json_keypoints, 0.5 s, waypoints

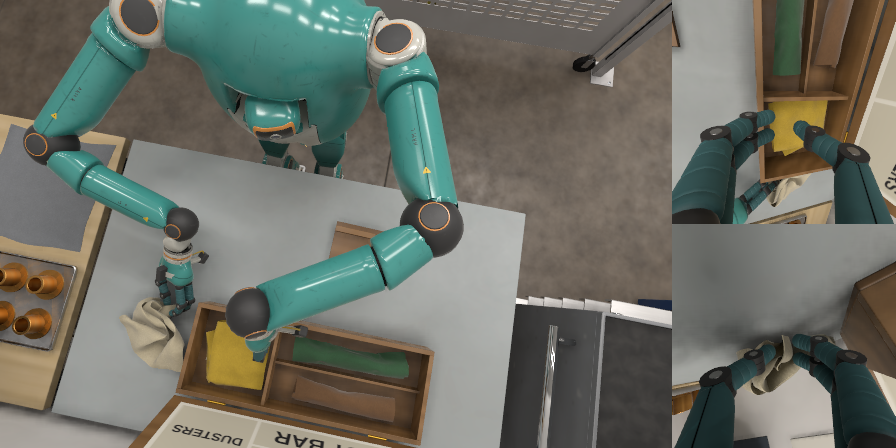R 579 -174 875, 78 -14 -61, 37 88 28, 18, tips 0 -18 146, 12 17 147, -12 17 147. L 582 90 1007, 25 0 -97, 97 -1 25, 20, tips 0 19 145, 12 -18 147, -12 -18 147. Base. Camera 462 205 1804, -16 -3 -99, -20 98 0
{"right": {"points": [485.7, -157.2, 948.5, 572.3, -190.7, 870.1, 586.6, -156.8, 880.8], "thumb": [0.0, -18.2, 145.5], "index": [11.5, 17.2, 146.6], "middle": [-11.5, 17.4, 146.8]}, "left": {"points": [551.7, 89.6, 1123.6, 600.9, 89.5, 1012.4, 562.4, 89.7, 1002.5], "thumb": [0.0, 19.2, 145.4], "index": [11.5, -17.6, 146.6], "middle": [-11.5, -17.8, 146.5]}, "base": [0.0, 0.0, 0.000]}

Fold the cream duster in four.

{"right": {"points": [493.4, -157.9, 947.9, 580.4, -191.0, 869.8, 594.5, -157.3, 880.5], "thumb": [0.0, -18.3, 145.8], "index": [11.5, 17.5, 146.7], "middle": [-11.5, 16.6, 146.4]}, "left": {"points": [551.9, 89.3, 1123.5, 601.0, 89.2, 1012.3, 562.8, 89.4, 1002.4], "thumb": [0.0, 18.8, 145.6], "index": [11.5, -18.0, 146.7], "middle": [-11.5, -17.1, 146.4]}, "base": [0.1, 0.0, 0.000]}
